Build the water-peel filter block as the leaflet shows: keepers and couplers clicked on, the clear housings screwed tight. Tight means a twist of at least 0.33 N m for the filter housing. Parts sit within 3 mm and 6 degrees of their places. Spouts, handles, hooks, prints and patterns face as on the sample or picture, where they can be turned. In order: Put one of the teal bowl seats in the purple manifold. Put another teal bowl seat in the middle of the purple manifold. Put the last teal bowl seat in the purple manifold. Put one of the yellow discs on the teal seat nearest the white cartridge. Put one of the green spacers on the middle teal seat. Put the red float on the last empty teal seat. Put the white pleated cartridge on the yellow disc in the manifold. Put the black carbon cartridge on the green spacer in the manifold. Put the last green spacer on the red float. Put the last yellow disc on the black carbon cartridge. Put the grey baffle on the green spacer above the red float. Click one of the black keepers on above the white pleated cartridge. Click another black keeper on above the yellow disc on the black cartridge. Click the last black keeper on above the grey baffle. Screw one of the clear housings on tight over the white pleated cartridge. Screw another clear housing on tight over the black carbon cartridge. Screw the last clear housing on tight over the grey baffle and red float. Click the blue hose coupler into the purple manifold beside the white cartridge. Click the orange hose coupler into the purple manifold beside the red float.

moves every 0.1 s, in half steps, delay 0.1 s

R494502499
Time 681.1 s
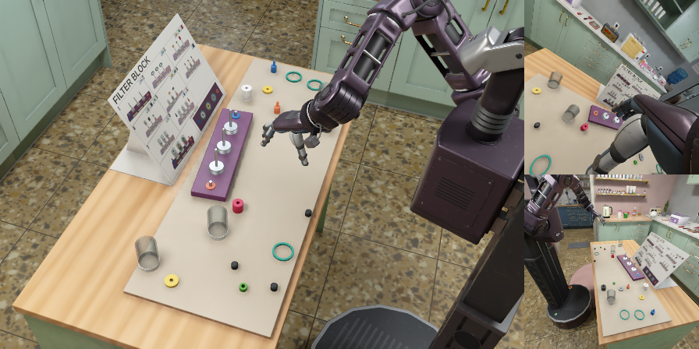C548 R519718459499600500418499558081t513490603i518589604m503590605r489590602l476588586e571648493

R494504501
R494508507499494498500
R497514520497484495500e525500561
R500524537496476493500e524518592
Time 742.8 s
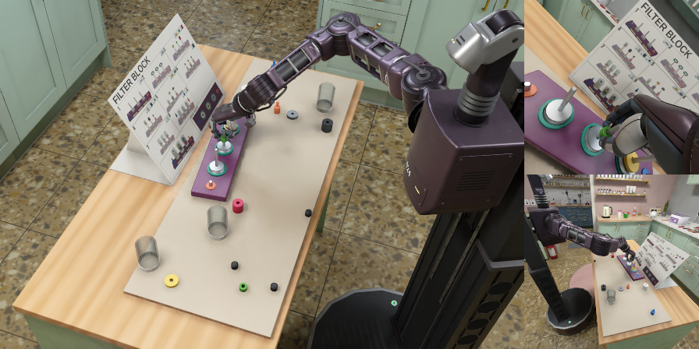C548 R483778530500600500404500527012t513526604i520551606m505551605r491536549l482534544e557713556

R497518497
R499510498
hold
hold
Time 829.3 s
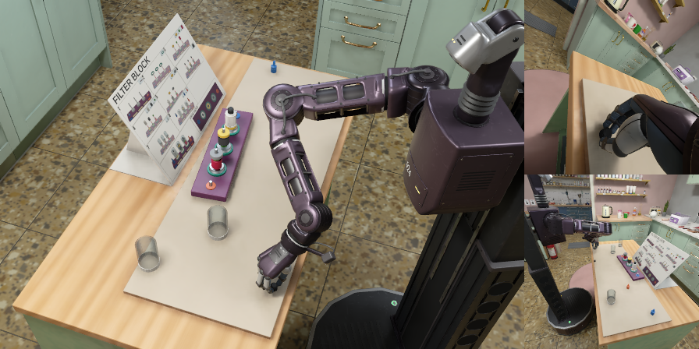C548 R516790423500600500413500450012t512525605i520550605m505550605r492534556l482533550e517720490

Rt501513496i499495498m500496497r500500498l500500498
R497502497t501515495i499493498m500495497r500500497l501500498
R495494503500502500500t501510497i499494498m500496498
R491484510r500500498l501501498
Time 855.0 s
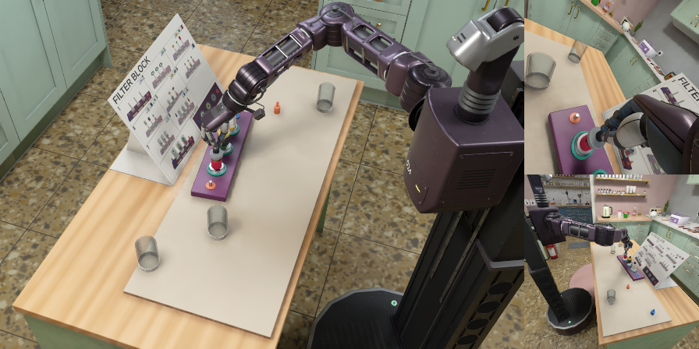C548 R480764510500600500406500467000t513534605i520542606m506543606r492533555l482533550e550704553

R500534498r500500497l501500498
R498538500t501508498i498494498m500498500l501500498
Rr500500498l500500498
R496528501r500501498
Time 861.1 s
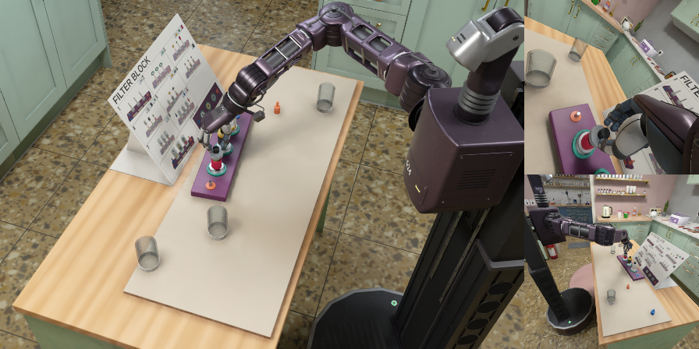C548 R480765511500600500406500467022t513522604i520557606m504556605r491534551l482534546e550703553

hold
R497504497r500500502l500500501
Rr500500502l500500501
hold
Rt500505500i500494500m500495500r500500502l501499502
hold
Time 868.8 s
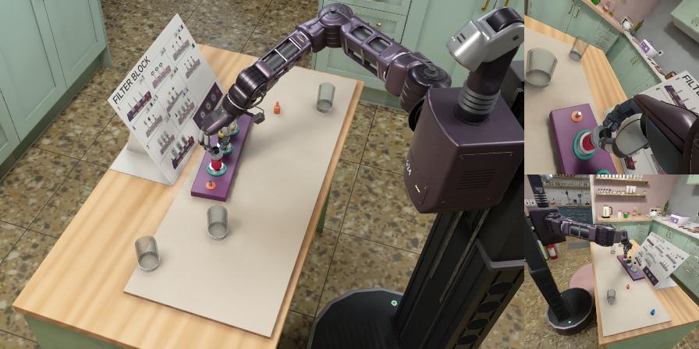C548 R480767509500600500406500467019t513523604i521555606m506555605r492534549l482533544e550704552

R500498436i499514500l501499502e500494502
R502504420i499505500r499501503l500501503e491494494
R503506408m499501500r499501503l500501503
R503506400
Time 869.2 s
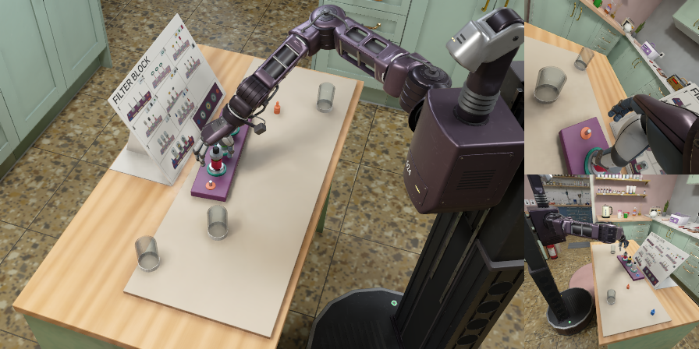C548 R480765497500600500406500467059t513504605i520576606m506576605r492533552l482532547e543703548

R501506400r500500502
R501506406
R502504412
R501504424
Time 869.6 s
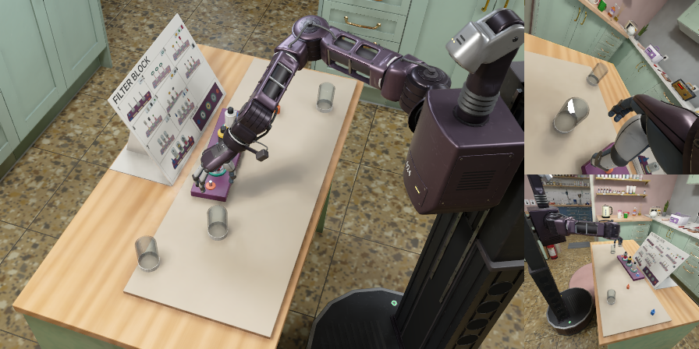C548 R482766476500600500406500467060t513503604i520576606m505576605r491534555l482533550e532705537

R499506440
R497506460
R497504477
R496504489
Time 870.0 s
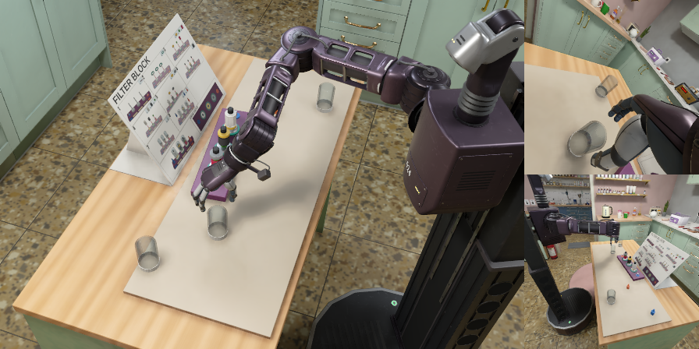C548 R482766463500600500406500467060t513503604i520576606m505576605r492534556l482533550e526706528

hold
R497504497
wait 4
R494502499
hold
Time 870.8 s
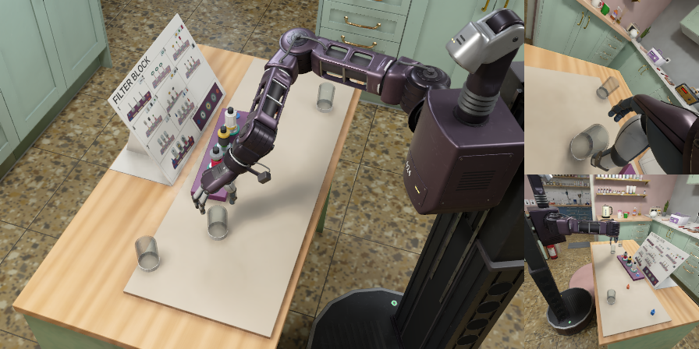C548 R482766462500600500406500467060t513503604i520576606m505576605r492534556l482533550e526707527

R494504499
hold
R496504499
hold
R497510497e519494531
R497522497e518496529
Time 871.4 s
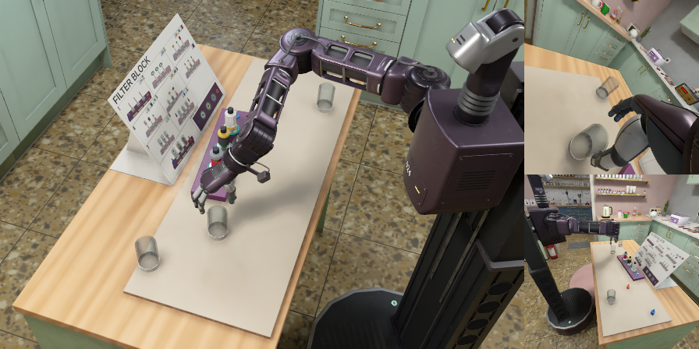C548 R482766462500600500406500467060t513503604i520576606m505576605r492534556l482533550e526707527

R497532497e519508531
R496538499
R496536499
R496528499
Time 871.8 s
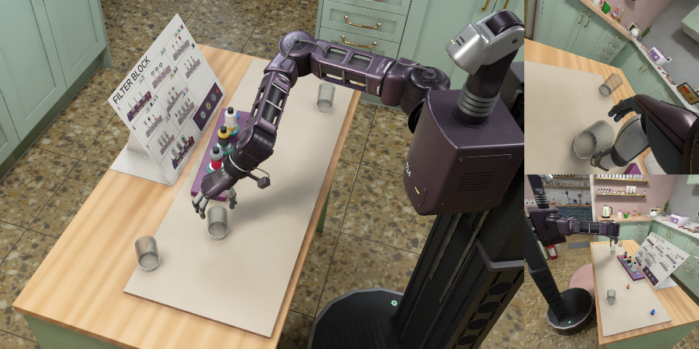C548 R482772462500600500406500466060t513503604i520576606m505576605r492534556l482533550e525709526

R497518497
R497510497
hold
hold
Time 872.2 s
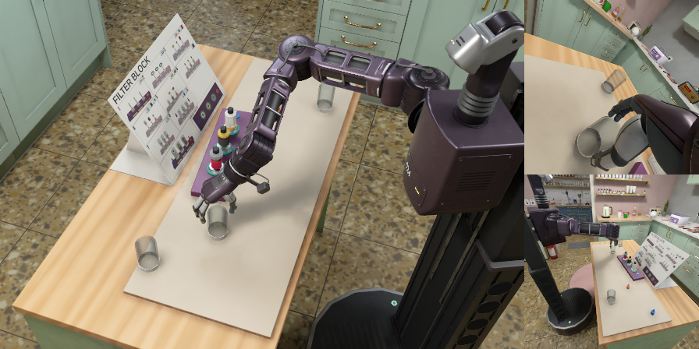C548 R482775462500600500406500467060t513503604i520576606m505576605r492534556l482533550e525711526

Rt500505500i500496500m500495500
hold
Rt500505500i500496500m500495500
Rt500505500i500496500m500495500
Rt500505500i500496500m500495500
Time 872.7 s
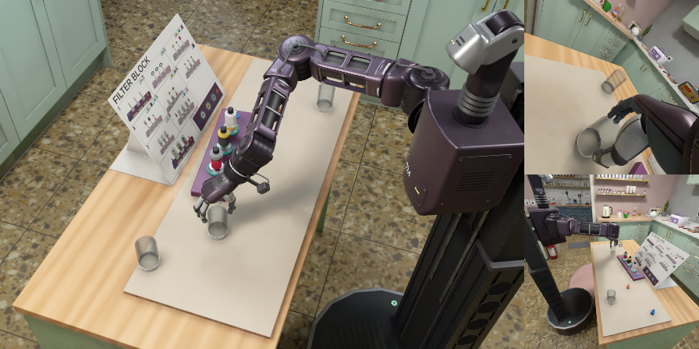C548 R482775462500600500406500467051t513508604i520572606m505571605r492534556l482533550e525711526

Ri500496500m500495500
Rt499499500i500495500m500498500
Ri500498500m501500500
R497504497t500505500m500498500
Rt501512499i499498499m500496499r500500498l501500498
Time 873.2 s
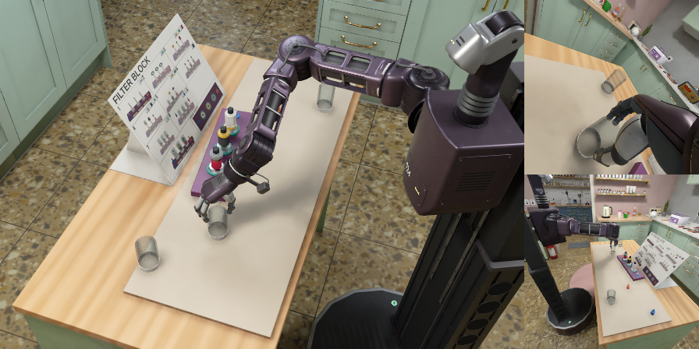C548 R482775462500600500406500467046t513509605i520567606m505567606r492534556l482533550e525711526

Rt501515498i499496499m500494498
Rt501513498i499495499r500500497
R496498499i499493500m500492499l501500498
R497488503m500492499r500500498
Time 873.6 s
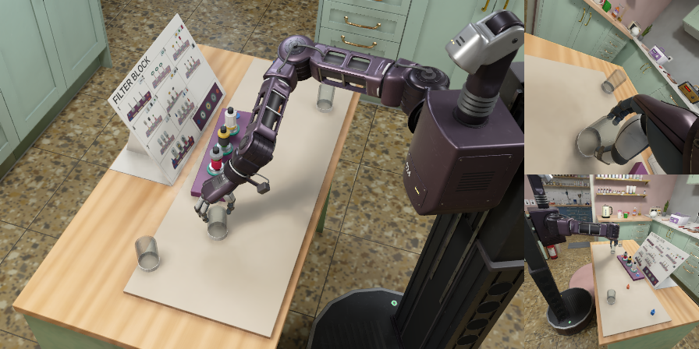C548 R482776462500600500406500467043t513512604i520568605m505567605r492534553l482533548e525711526

R497474514r500500498l500500498
R498462528500502500500r500500498l500500498
R499452547500504500500
R501448568502506499500i500494499r500500498l500500498
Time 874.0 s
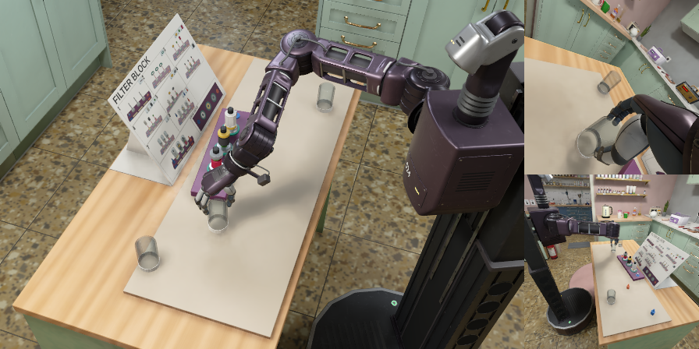C548 R482770466500600500406500467043t513511604i520567606m505567605r492534551l482533546e527708530

R502444580502508499500
R503442585500508500500
R503440587500508500500t500513499r500501498l500501499
R503442587500508498500e592478575
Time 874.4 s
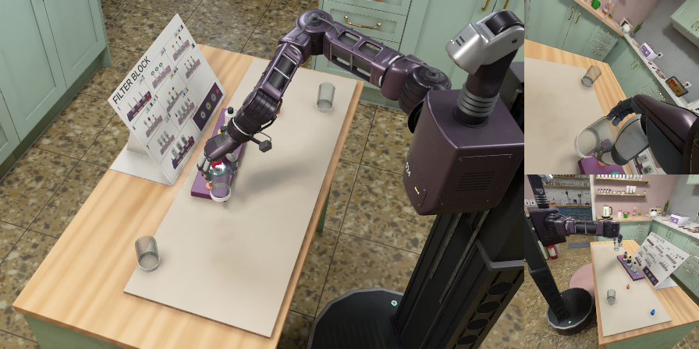C548 R483757483500600500404500472043t513511604i520567605m505566605r492533549l482533544e537701542

R500450588500508498500e596484572
R502464591500508500500
R503480595502508500500
R503492601502508499500
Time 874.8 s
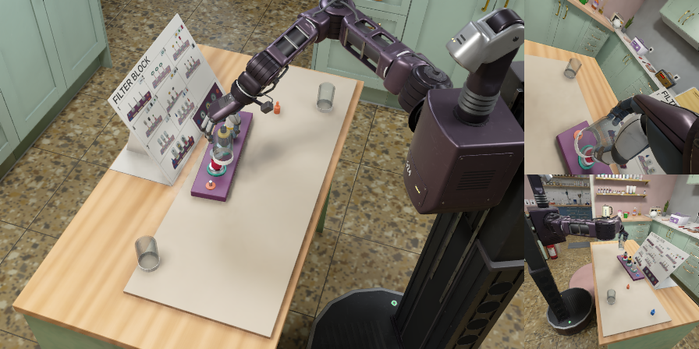C548 R485746502500600500402500478043t513511605i520567605m505566605r492534548l482534543e550698553

R504500606500510498500
R504502608500510500500
R503504603500510500500
R503504601502510500500
